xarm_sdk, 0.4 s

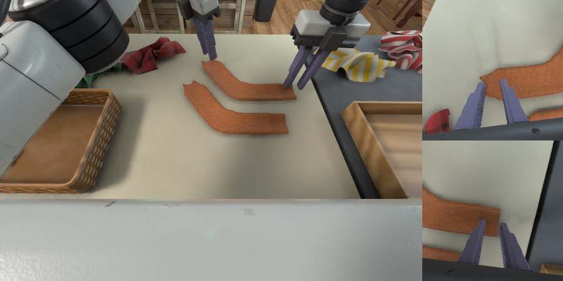R 512 -234 817, 0 5 -100, -1 -100 -5, 28. L 649 5 822, 7 -21 -98, -84 -54 5, 29. Base. Head 0 60. Camera 137 0 1145, 50 0 -87, 0 -100 0
right.set_servo_cartesian([511.7, -234.4, 817.2, -177.1, -0.2, -0.5])
right.set_gripper_position(184)
left.set_servo_cartesian([649.0, 5.4, 822.0, 176.9, -12.3, -56.9])
left.set_gripper_position(196)
base.move(0.0, 0.0, 0.0)
head.move(0.0, 59.9)

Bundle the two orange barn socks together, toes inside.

right.set_servo_cartesian([512.1, -234.1, 812.5, -177.1, -0.2, -0.5])
left.set_servo_cartesian([651.0, 5.3, 816.6, 177.1, -14.7, -56.6])
base.move(-0.1, 0.0, 0.0)
